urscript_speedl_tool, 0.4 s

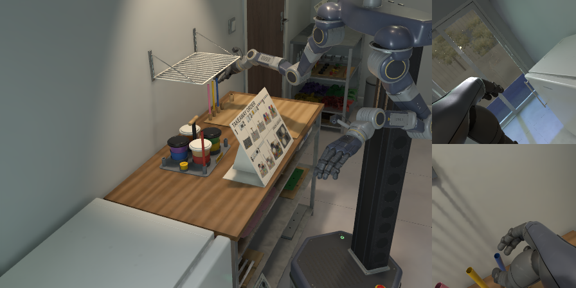R -29 807 2190, -68 67 -30, -39 0 92, 30, tips 15 24 124, 24 70 125, 7 69 125, -10 41 66, -22 39 60. L 302 722 1091, -36 87 -34, 63 50 59, 96, tips 15 12 123, 21 -106 124, 4 -106 125, -13 -107 122, -28 -104 102. Base. Camera 1009, -2 48 88, 100 5 0

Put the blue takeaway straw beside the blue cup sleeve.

speedl(in_tool([0.011, -0.002, -0.062, -0.02, -0.01, -0.02]), a=5) # right
rq_move(176) # right
set_thumb([0.000, 0.000, 0.000]) # right
set_index([0.000, 0.000, 0.000]) # right
set_middle([0.000, 0.000, 0.000]) # right
set_ring([0.000, 0.000, 0.000]) # right
set_little([0.000, 0.000, 0.000]) # right
speedl(in_tool([-0.001, 0.000, 0.000, 0.00, 0.00, 0.00]), a=5) # left
rq_move(0) # left
set_thumb([0.000, 0.000, 0.000]) # left
set_index([0.000, 0.000, 0.000]) # left
set_middle([0.000, 0.000, 0.000]) # left
set_ring([0.000, 0.000, 0.000]) # left
set_little([0.000, 0.000, 0.000]) # left
set_base([0.000, 0.000, 0.000])
